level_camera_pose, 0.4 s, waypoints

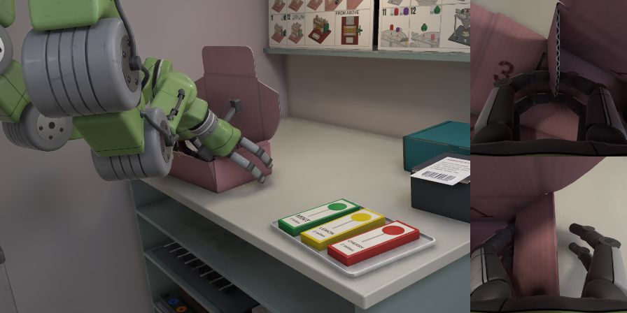R -7 363 1094, 53 76 37, 59 -2 -81, 85, tips 19 -60 147, 18 41 146, -18 44 147, -18 -60 147. L -132 388 1242, 25 94 25, 87 -10 -49, 0, tips 19 9 131, 18 -5 132, -18 -3 127, -18 8 127. Base. Camera 1273, -3 29 96, 99 12 0
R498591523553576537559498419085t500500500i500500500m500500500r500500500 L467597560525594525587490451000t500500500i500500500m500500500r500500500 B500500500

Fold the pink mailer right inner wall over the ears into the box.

R498592523554577535557497418037t500523499i500480494m500479498r500526501 L466601560526593526586490450000t500487490i500520484m500516490r500481489
